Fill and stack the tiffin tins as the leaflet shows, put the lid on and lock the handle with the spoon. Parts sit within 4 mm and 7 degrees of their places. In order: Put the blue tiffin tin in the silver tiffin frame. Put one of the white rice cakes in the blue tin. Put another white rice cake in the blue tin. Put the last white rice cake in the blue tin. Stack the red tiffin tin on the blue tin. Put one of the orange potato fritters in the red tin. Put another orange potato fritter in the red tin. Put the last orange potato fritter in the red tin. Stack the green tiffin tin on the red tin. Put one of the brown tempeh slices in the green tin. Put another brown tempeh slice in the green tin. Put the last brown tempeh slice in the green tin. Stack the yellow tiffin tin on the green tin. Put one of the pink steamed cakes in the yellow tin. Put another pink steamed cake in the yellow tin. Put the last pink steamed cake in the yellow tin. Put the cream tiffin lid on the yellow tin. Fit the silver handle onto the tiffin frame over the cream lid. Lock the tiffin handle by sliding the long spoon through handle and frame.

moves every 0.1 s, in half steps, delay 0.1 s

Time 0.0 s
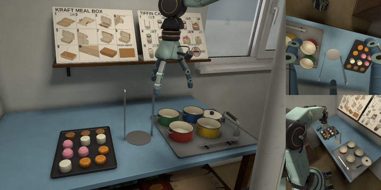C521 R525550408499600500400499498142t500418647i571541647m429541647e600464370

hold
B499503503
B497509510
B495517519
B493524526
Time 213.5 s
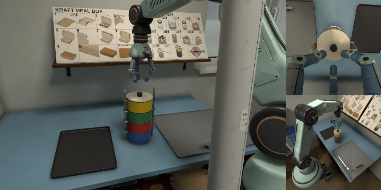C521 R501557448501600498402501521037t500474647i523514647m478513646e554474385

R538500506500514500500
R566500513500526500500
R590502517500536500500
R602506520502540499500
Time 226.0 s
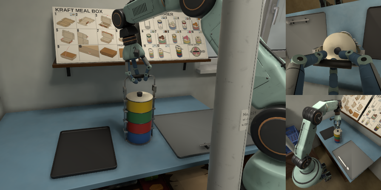C521 R500558448526596493408527528018t500475646i520511646m496502644e543483391

R500508500
R500508500500500500500
hold
hold
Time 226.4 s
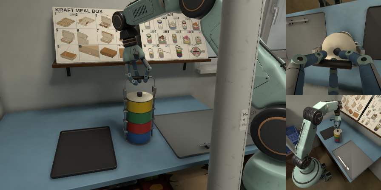C521 R500560448526596492408527529018t500475646i520511646m497502644e543484391

hold
Rt500492500i508505500m471516502
Rt500491500i510506500m465520501
Rt500492500m472516501
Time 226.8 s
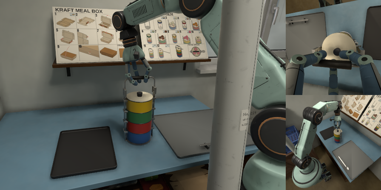C521 R500560448526596492408527529039t500470647i525514647m479512646e543484391

Rm490506500
Rm501500501
Rm503498501
hold
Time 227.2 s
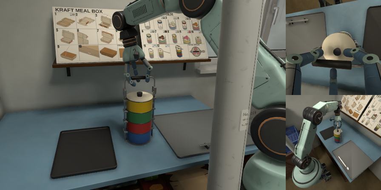C521 R500560448526596492408527529053t500466646i529517647m469518646e543484391

hold
R500498496
R501496493m501500500
R502486490
R501472493
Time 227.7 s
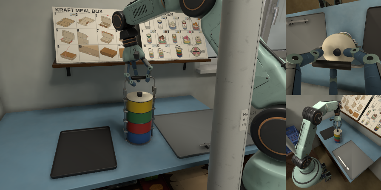C521 R501559447526596492408527529052t500466646i530517647m470517646e544483390

R500454496
R501442497
R499446498
R500460500
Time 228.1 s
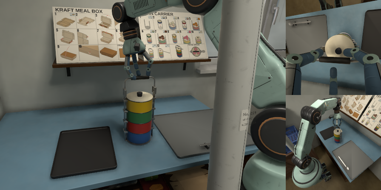C521 R501549446526596492408527529052t500466646i530517647m471517646e545481388

R500480500
hold
hold
Rt500499500
Rt500493502i506504502m494503502
